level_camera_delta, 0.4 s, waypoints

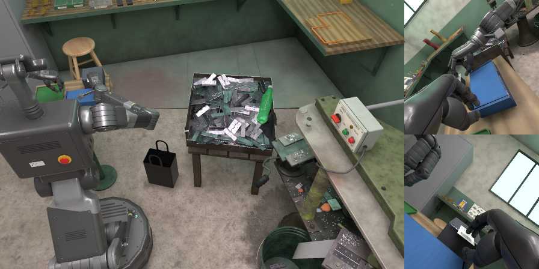R -652 1113 1418, -30 71 64, -30 -70 65, 26, tips 15 26 124, 24 67 125, 7 68 126, -10 40 66, -21 39 60. L -810 1092 1328, 16 99 6, -93 17 -34, 4, tips 15 -31 124, 24 -50 125, 6 -51 125, -10 -40 67, -21 -39 59. Base. Camera 2017, -2 74 67, 100 2 0

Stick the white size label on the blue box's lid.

R494500513500500500499t500500500i500500500m500500500r500500500l501500499 L500500500500500500496t500490500i500500500m500500500r500500500l500499500 B500500500
